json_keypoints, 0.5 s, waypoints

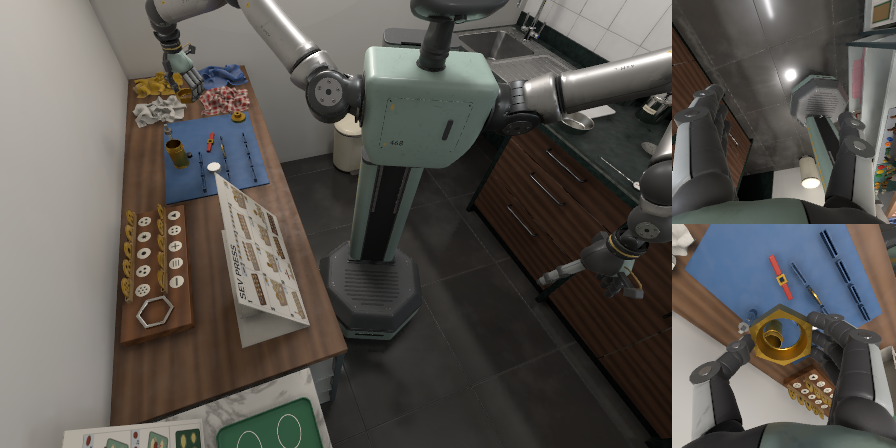R -245 -759 1048, 0 0 -100, 26 96 0, 62, tips 0 -43 145, 23 34 146, 0 37 146, -23 36 147. L 436 374 1034, 0 0 -100, 0 -100 0, 126, tips 0 76 145, 23 -74 147, 0 -74 147, -23 -74 147. Base. Camera 825 -208 1706, -61 1 -79, -4 100 4
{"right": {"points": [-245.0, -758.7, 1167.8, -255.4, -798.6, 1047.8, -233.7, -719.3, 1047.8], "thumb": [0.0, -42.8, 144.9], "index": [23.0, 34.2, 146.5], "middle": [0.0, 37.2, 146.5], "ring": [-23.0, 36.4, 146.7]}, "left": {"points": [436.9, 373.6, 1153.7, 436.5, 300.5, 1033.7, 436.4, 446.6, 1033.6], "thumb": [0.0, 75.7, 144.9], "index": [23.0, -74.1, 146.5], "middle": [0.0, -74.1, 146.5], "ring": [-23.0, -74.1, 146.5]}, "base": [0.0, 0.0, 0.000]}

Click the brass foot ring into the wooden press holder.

{"right": {"points": [-246.3, -757.9, 1168.4, -254.7, -790.8, 1048.4, -236.7, -725.4, 1048.4], "thumb": [0.0, -20.0, 140.9], "index": [23.0, 22.8, 144.4], "middle": [0.0, 23.9, 144.6], "ring": [-23.0, 22.0, 144.6]}, "left": {"points": [435.8, 374.1, 1154.1, 435.6, 300.9, 1034.1, 435.6, 447.0, 1034.0]}, "base": [64.0, 46.1, 0.077]}
